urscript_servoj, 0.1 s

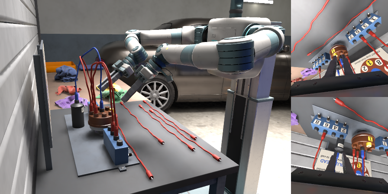R joints 87 36 -101 116 27 -72 85, 728 -125 189, 80 8 -60, -15 99 -6, 22. L joints 85 33 -95 119 44 -70 58, 662 50 176, 61 -24 -76, 54 82 17, 22. Torso joints 739. Base. Camera 964 982 471, -38 -88 -28, -92 39 2
servoj([1.5214, 0.6357, -1.7642, 2.0327, 0.4738, -1.2530, 1.4903]) # right
rq_move(212) # right
servoj([1.4922, 0.5736, -1.6508, 2.0741, 0.7681, -1.2298, 1.0138]) # left
rq_move(212) # left
set_torso([0.739])
set_base([0.000, 0.000, 0.0000])

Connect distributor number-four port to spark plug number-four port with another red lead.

servoj([1.6176, 0.6627, -1.8068, 2.0988, 0.6857, -1.2484, 1.2959]) # right
servoj([1.5651, 0.5888, -1.7002, 2.0895, 0.9464, -1.2518, 0.8705]) # left
set_base([0.000, 0.000, 0.0003])
